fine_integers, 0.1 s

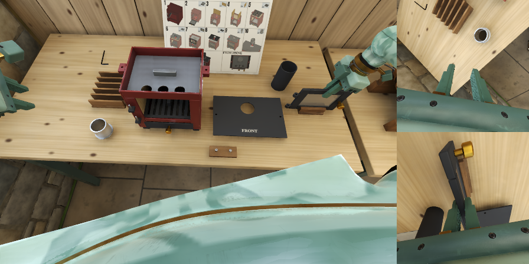R 406 -569 112, 7 22 -97, -96 29 0, 10. L 453 301 312, 42 6 -91, -90 -14 -42, 31. Base. Head -14 64. Camera 106 -16 655, 43 -11 -90, -25 -97 0
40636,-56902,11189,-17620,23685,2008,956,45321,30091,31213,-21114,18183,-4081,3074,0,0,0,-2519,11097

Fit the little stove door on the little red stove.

40671,-56913,11840,-17627,23676,2009,46,45339,30115,31198,-21115,18183,-4084,3074,6,4,1,-2519,11097
